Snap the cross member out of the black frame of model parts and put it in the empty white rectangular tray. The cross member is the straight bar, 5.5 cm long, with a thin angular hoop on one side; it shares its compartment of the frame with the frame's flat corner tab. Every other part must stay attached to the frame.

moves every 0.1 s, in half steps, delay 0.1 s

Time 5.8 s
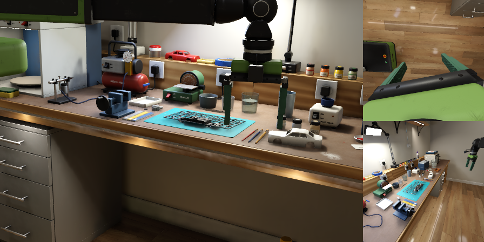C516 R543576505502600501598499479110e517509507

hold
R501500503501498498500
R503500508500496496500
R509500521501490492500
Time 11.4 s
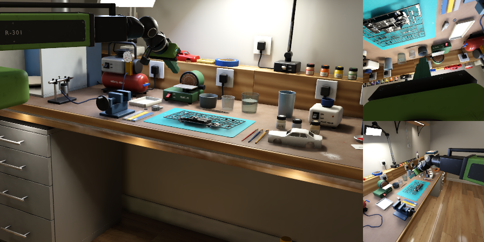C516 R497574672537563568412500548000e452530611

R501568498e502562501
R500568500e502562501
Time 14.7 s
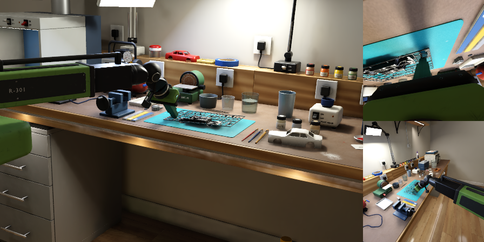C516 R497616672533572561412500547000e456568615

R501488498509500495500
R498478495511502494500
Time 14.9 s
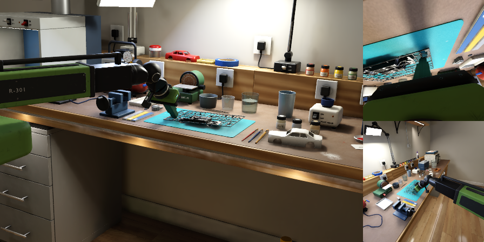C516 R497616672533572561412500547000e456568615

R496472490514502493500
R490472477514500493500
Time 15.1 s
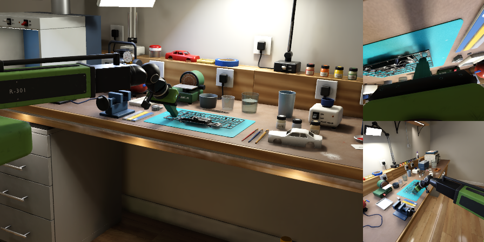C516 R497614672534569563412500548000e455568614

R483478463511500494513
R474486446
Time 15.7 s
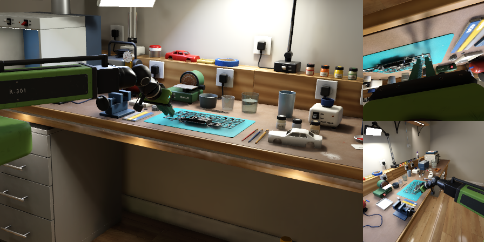C516 R491611661536565567412500548013e448568602

hold
hold
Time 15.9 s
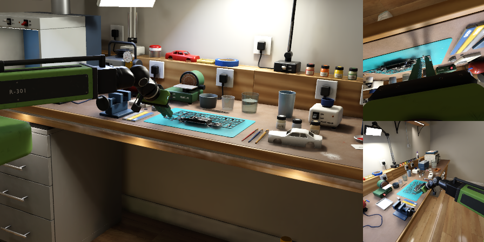C516 R490612659536565567412500548013e446568599

hold
hold
R500508500495500502500
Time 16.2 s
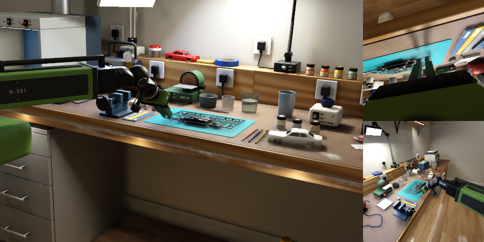C516 R490612658536566566412500548013e446568599

R501514503492502503500
R502518505490502504500
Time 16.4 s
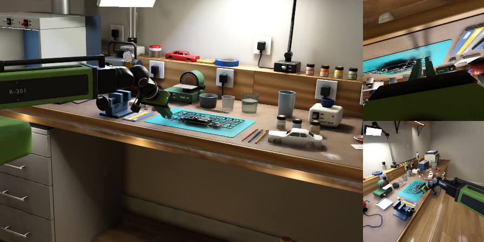C516 R490613658536566566412500548013e446568599

R505520509489502506500
R511516522
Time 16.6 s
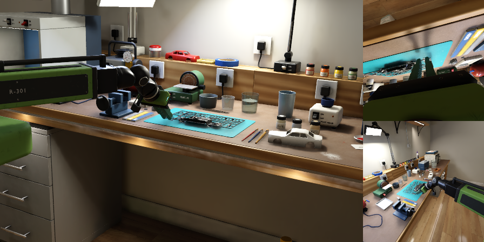C516 R490614659535569563413500549013e447568601

R520510536
R526504547
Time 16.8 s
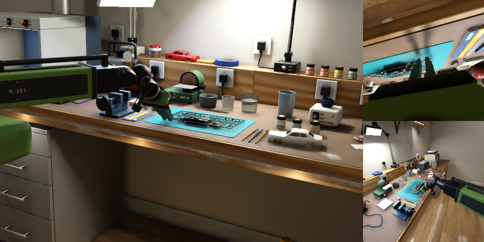C516 R491615661534571562413500549013e449568604

R530500553
R529500551
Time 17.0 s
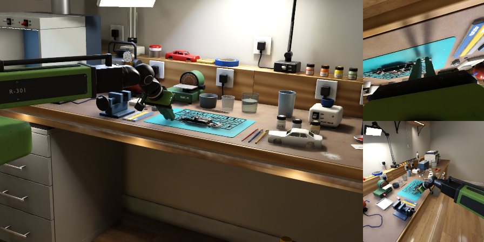C516 R493616665534571562413500549013e451568608

R527500546
R517500528498500499500
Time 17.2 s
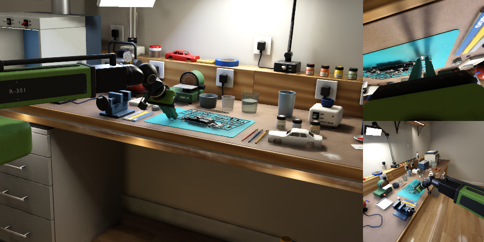C516 R495616668534571561413500549013e452568610

R507504514497500501500
R500506500495500502500
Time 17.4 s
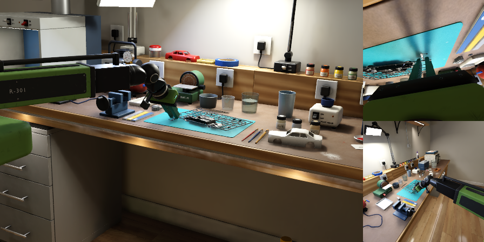C516 R497616671534571561413500549013e454568613

R498510495494500504500
R498508495
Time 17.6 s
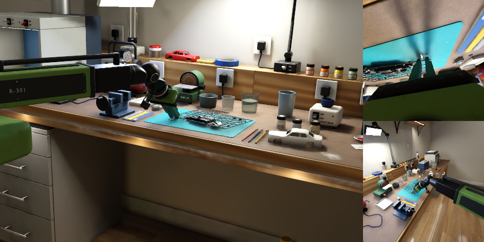C516 R497616671534572560413500549013e455568614

hold
hold
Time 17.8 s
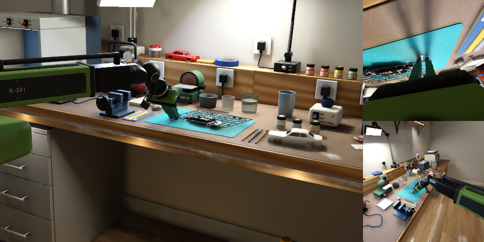C516 R496617670533573559413500549013e455568614

R500502500500500500494
hold
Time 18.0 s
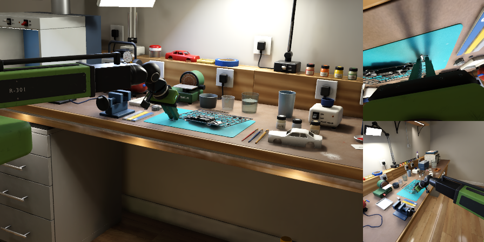C516 R496617670533574559413500549013e455568615

hold
hold
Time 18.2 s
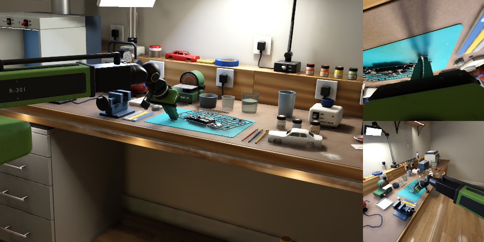C516 R496617670533574559413500549006e455568614

hold
R500500500500500500497
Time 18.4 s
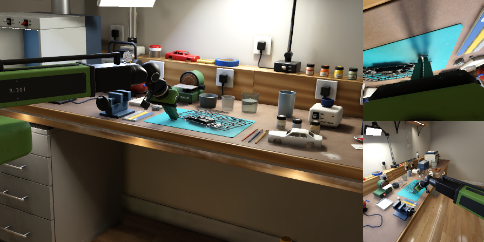C516 R496617670533574559413500549006e455568614

hold
hold
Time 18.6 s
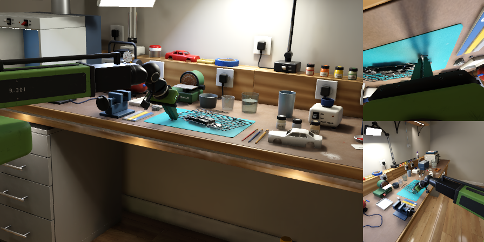C516 R496617670533574559413500549005e455568614

R500498500504500506508
R501496498510500513500
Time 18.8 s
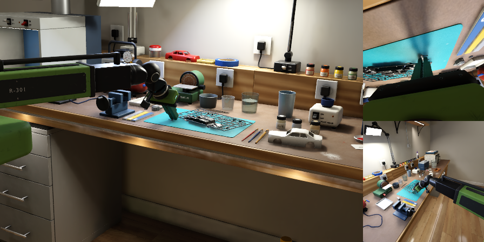C516 R496617670533574559413500549005e455568614

R499496493515500521500
R495496485515500526500
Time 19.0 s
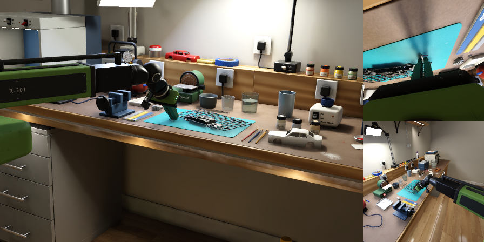C516 R496617670530573561413495549006e456568614

R487496473511500522500
R480498464
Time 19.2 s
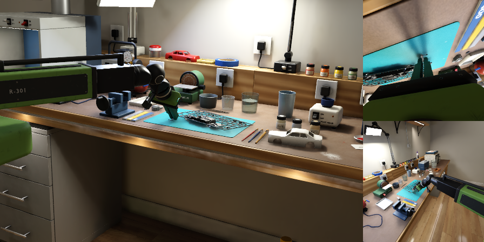C516 R496617669525572564414487549005e459568611

R483498467
R489500478501500503500
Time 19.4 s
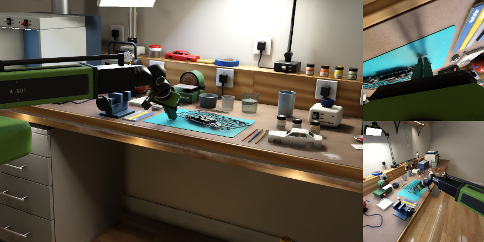C516 R494616665523572565414483548005e459568607

hold
hold
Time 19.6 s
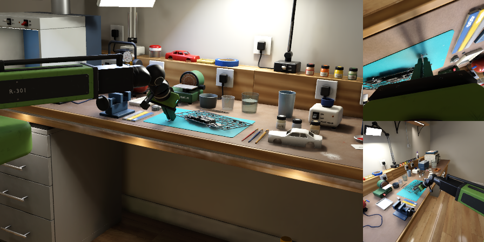C516 R493616664522572565414483548005e459568606

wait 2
R500496500
R500482500e500484500
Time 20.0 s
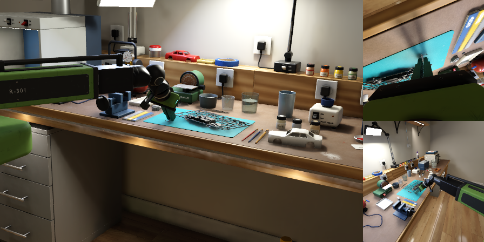C516 R493616664522572565414483548005e458568606

R500464500e500466500
R500448500e500450500
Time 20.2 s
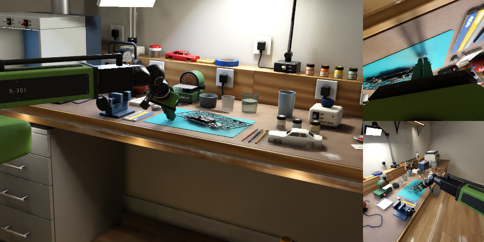C516 R493614664522572566414483548005e458566606

R500442500e502442501
R500450500e500450500
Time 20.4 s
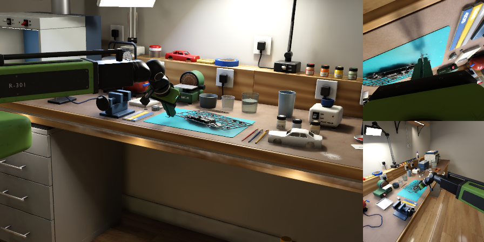C516 R493611664522572565414483548005e458564606

R500468500
R500484500
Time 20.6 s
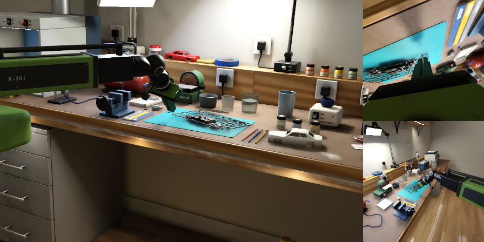C516 R493607664522572565414483548005e458559606

hold
hold
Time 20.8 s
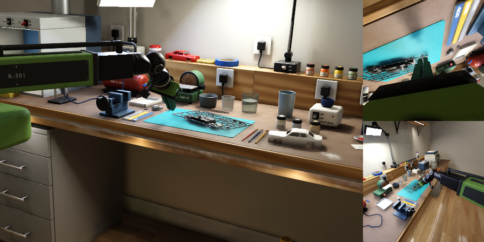C516 R493606664522572565414483548005e458558606

R496498509
R494498521501498498500
R484496545502498496500
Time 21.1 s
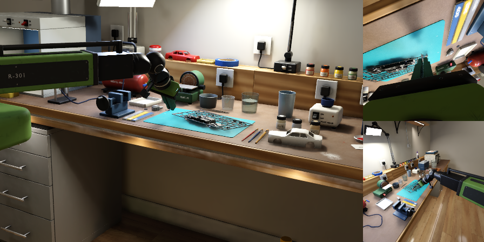C516 R493606665522572566414483548005e458558606

R475492567503496493500
R466488594503496488500
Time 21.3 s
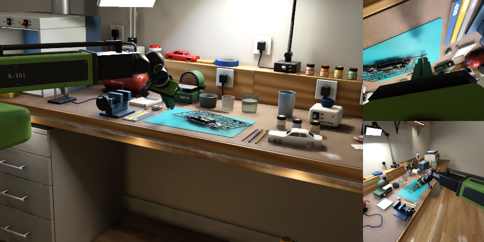C516 R492606668522572566414483547005e458558608

R458486613501494481500
R453488626499494480500
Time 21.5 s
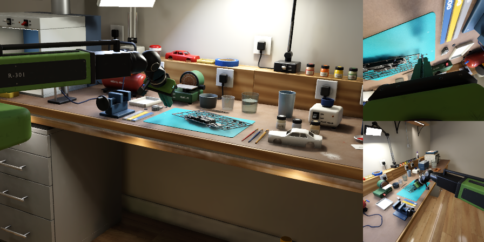C516 R488605678525570567412487546005e453558617

R450492633496492479500
R449494635495492481500
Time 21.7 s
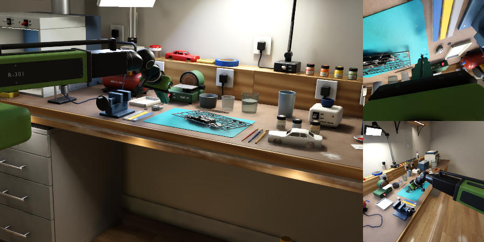C516 R486604686527570567411491545005e451558621

R449496635495492485500
R449500635495492491500
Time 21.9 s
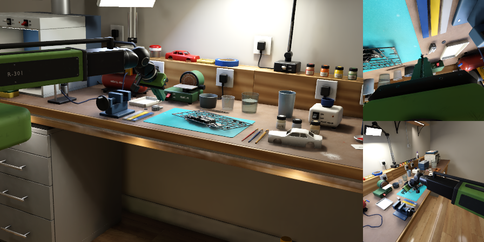C516 R481604699530569566410498543005e445558636

R449506635494492498500
R451516636490490503500
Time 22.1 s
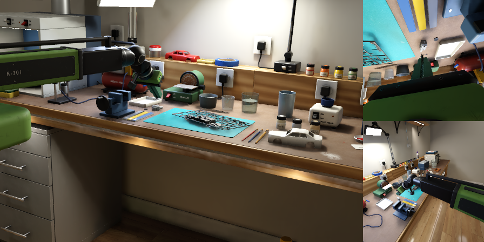C516 R478604707530569566409500541005e443558640

R452522634487492505500
R457524621485492505500
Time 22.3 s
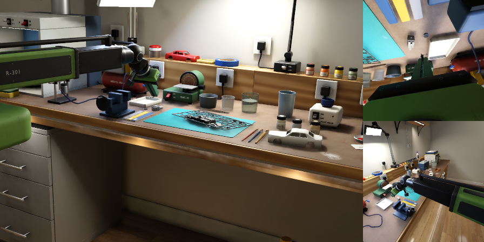C516 R473606720527572564408500539005e441558656

R461520605487494505500
R470514579
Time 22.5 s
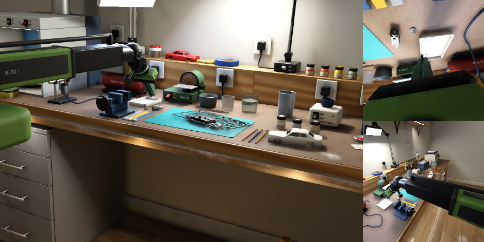C516 R471607727525574562407500537005e441558662

R480506554495496502500
R488502530
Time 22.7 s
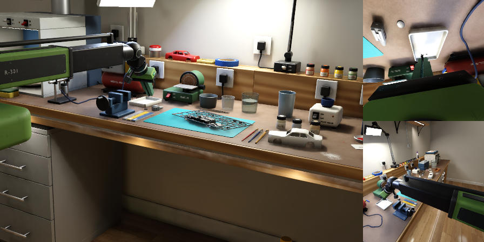C516 R468609734523576560407500536005e439558672

hold
hold
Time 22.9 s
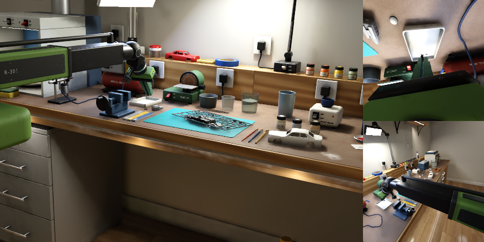C516 R467609736523576560407500536005e439558674

hold
hold
R502514501490500504500
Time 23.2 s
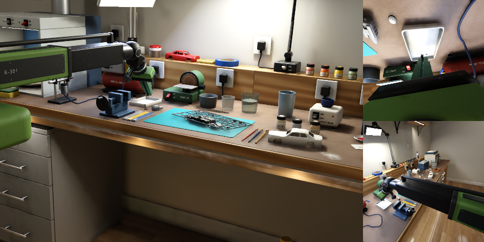C516 R467609736523576560406500535005e439558674

R502528501482500508500
R501536503475500509500
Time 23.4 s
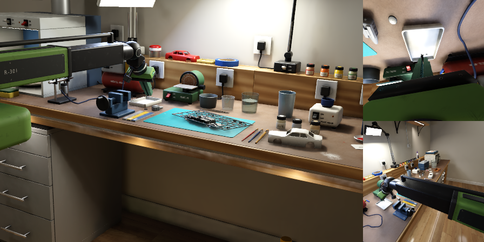C516 R467610736522579558406500535005e440557676

R501536503474500511500
R499530502477500508500
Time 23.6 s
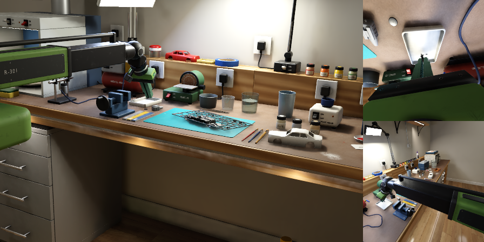C516 R467613736520582553406500535005e441557678

R500522500482500508500
hold
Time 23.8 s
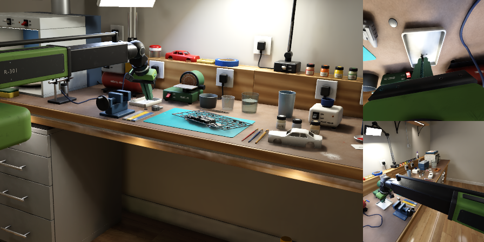C516 R467615737518586548406500535005e442557682

R500506500
hold
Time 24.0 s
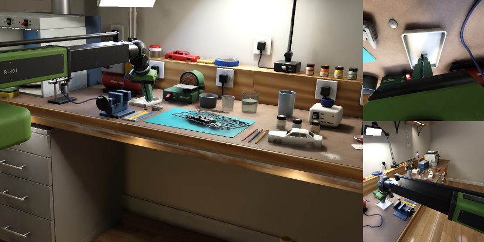C516 R467616736517587545406500535005e443557684

hold
hold
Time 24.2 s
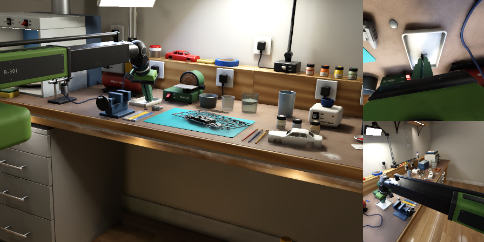C516 R467616736517588545406500535005e444557684

R500500500500500500511
hold
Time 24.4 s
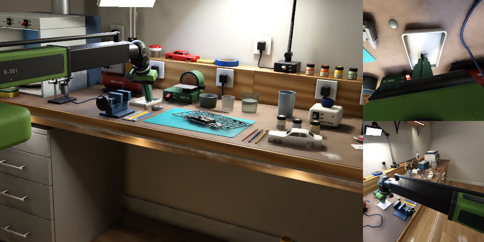C516 R467616736517588545406500535005e444557684

hold
hold
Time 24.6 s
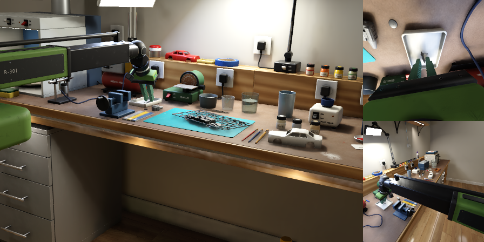C516 R467616736517588545406500535016e444557684

R500496500503500499500
R500490500508500497500
R501480498515500495500
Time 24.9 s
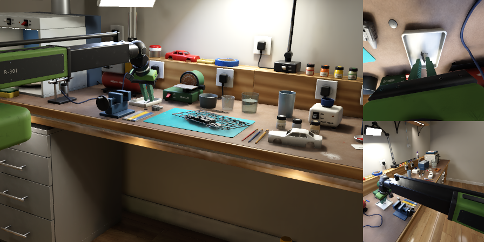C516 R467616737517587546406500535016e443557684

R501470498521500491500
R501458498529500488514
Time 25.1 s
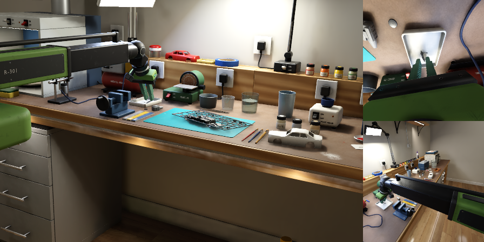C516 R467615736518585549406500535016e443557683

R499444497536500487500
R500434496541500484536
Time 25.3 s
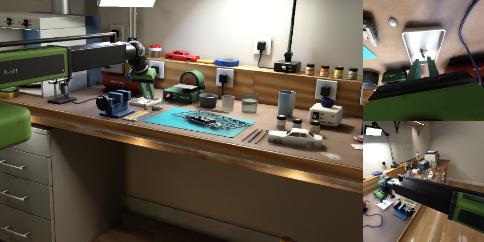C516 R467611736521581555406500535030e441557679

R500426496543500485500
R500426496540500486537
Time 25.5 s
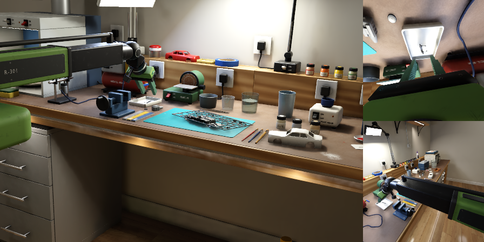C516 R467605736525571566406500535058e438557670

R502434496536500487500
R501446498528500490500
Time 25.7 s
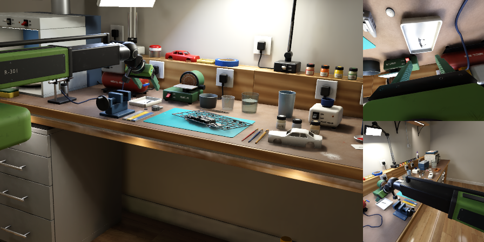C516 R467601736527565571406500535079e437557668

R501460498518500492500
R500474500513500495500
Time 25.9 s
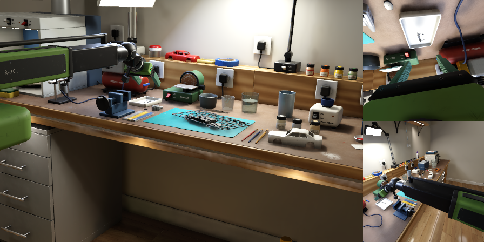C516 R467597736528559576406500535081e435557664

hold
R500492500
